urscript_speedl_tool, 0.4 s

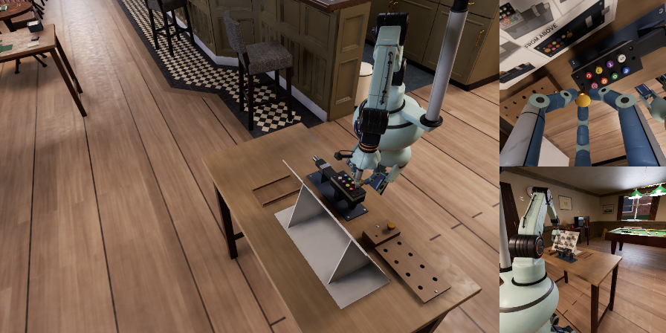R 324 834 807, -1 100 -1, 56 1 83, 21, tips 0 -18 146, 16 10 146, -16 9 146. Base. Camera 1003, -5 67 74, 100 8 0

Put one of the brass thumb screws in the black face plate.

speedl(in_tool([0.000, 0.000, 0.008, 0.00, 0.00, 0.00]), a=5)
rq_move(244)
set_thumb([0.000, 0.000, 0.000])
set_index([0.000, 0.000, 0.000])
set_middle([0.000, 0.000, 0.000])
set_base([0.000, 0.000, 0.000])
